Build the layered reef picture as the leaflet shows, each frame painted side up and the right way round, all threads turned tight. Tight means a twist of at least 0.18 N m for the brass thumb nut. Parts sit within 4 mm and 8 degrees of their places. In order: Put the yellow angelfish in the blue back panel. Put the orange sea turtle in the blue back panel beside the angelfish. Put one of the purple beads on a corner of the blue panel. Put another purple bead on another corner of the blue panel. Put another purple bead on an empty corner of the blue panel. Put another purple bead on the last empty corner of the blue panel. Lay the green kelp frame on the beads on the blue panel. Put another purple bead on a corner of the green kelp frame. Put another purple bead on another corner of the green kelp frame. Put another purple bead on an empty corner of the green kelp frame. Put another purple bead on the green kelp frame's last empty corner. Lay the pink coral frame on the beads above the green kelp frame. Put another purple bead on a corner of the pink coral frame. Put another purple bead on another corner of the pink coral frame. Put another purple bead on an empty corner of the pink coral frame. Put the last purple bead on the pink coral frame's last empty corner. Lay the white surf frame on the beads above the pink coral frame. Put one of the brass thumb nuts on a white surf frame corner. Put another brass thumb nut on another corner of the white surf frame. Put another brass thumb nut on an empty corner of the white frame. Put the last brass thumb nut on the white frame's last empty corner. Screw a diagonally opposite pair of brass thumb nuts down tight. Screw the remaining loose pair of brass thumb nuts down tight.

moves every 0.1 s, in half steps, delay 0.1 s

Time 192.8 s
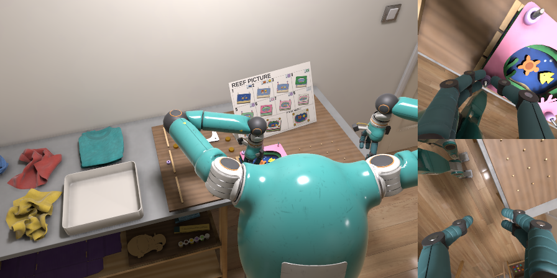C544 R640745476500600500515500599049t500466645i512532646m488532646e695680427 L530773480497600495572505569012t500515645i512488646m488484647e458707483

L500482500t500521500i500480500m500484500
L496460501t500521499i500485500m500489500
L474446509500494500500t500508500i500492501
L447448519500488500500t500499500
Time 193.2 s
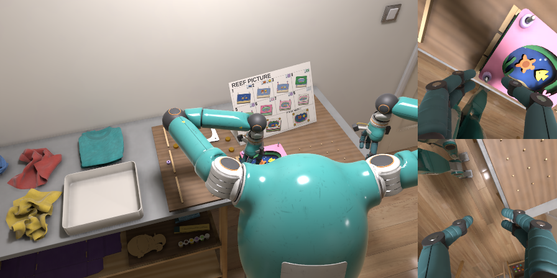C544 R641745476500600500515500599049t500466645i512532646m488532646e695680427 L528766481497600495571505570048t500536645i512471646m488471646e455703482

L420470526500484500500t500495500e426462442
L403494531500480500500t500496500e420472429
L396508535500476500500e424482421
L396514535500474500500e435486420
